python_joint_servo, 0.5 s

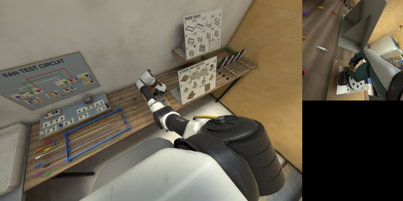R joints 33 3 55 -32 -101 107, 490 -367 892, -1 0 -100, -38 -93 0, 15, tips 14 32 124, 24 61 125, 7 62 124, -10 42 57, -22 41 52. Torso joints 459. Base. Head -29 55. Camera 54 -37 1553, 50 -28 -82, -49 -87 0
arm.servo_j([0.574, 0.059, 0.962, -0.564, -1.756, 1.874])
arm.gripper.move(0.015)
arm.move_thumb(0.014, 0.032, 0.124)
arm.move_index(0.024, 0.061, 0.125)
arm.move_middle(0.007, 0.062, 0.124)
arm.move_ring(-0.010, 0.042, 0.057)
arm.move_little(-0.022, 0.041, 0.052)
torso.move(0.459)
base.move(0.000, 0.000, 0.000)
head.move(-0.507, 0.958)

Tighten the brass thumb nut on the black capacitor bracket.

arm.servo_j([0.277, 0.118, 1.422, -0.450, -1.387, 1.072])
arm.gripper.move(0.021)
arm.move_thumb(0.014, 0.029, 0.124)
arm.move_index(0.024, 0.064, 0.125)
arm.move_middle(0.007, 0.065, 0.124)
arm.move_ring(-0.010, 0.041, 0.057)
arm.move_little(-0.021, 0.041, 0.052)
